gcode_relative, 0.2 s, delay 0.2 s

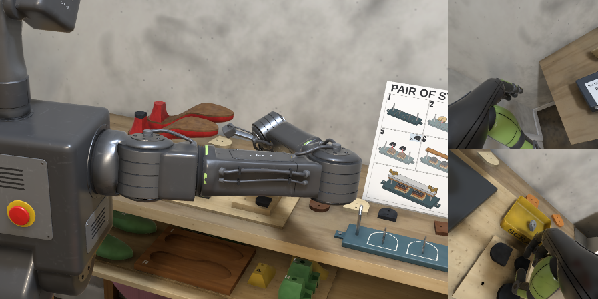R 486 -394 30, -5 0 -100, 98 -19 -5, 10, tips 18 29 106, 18 64 108, 6 44 65, -9 41 58, -21 40 52. L 504 269 296, 0 0 -100, -100 0 0, 96, tips 15 12 123, 21 -106 124, 4 -106 125, -13 -107 122, -28 -104 102. Base. Camera -855 -495 768, 89 15 -43, 18 -98 5

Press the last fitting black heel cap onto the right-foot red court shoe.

T1 G91 G1 X0.2 Y3.4 Z35.5 A0.0 B0.0 C0.0 S0.0
